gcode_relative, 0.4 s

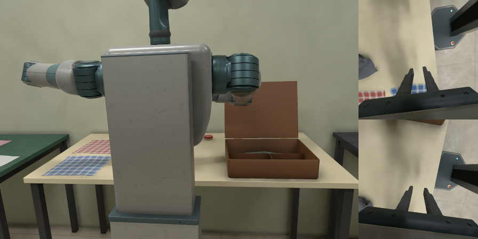R 411 57 136, 0 2 -100, -100 -1 0, 37. L 410 286 136, 0 -2 -100, -100 -1 0, 32. Base. Camera -786 -164 535, 96 14 -23, 13 -99 -4

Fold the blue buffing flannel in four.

T1 G91 G1 X0.1 Y-0.7 Z0.4 A0.0 B0.0 C0.0 S32.3
